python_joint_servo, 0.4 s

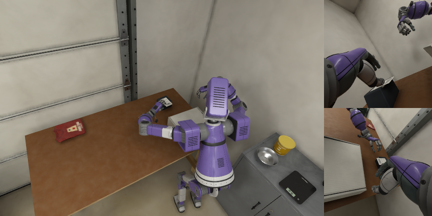R joints 93 45 -39 101 90 -89 -19, 516 -155 253, 0 0 -100, 41 91 0, 30, tips 15 24 124, 21 69 125, 4 69 125, -12 70 122. L joints 94 55 -99 76 41 47 35, 606 172 124, 51 -70 -50, -30 40 -86, 34, tips 15 -22 124, 21 -71 125, 4 -71 125, -12 -72 121. Torso joints 407. Base. Camera -625 645 1390, 67 -25 -70, -28 -96 8
right.servo_j([1.624, 0.790, -0.679, 1.757, 1.562, -1.560, -0.328])
right.gripper.move(0.030)
right.move_thumb(0.015, 0.024, 0.124)
right.move_index(0.021, 0.069, 0.125)
right.move_middle(0.004, 0.069, 0.125)
right.move_ring(-0.012, 0.070, 0.122)
left.servo_j([1.644, 0.967, -1.730, 1.332, 0.708, 0.824, 0.618])
left.gripper.move(0.034)
left.move_thumb(0.015, -0.022, 0.124)
left.move_index(0.021, -0.071, 0.125)
left.move_middle(0.004, -0.071, 0.125)
left.move_ring(-0.012, -0.072, 0.121)
torso.move(0.407)
base.move(0.000, 0.000, 0.000)

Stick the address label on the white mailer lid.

right.move_thumb(0.015, 0.024, 0.125)
left.servo_j([1.563, 0.828, -1.714, 1.140, 0.706, 0.893, 0.601])
left.gripper.move(0.029)
left.move_thumb(0.015, -0.025, 0.124)
left.move_index(0.021, -0.070, 0.125)
left.move_ring(-0.012, -0.071, 0.121)
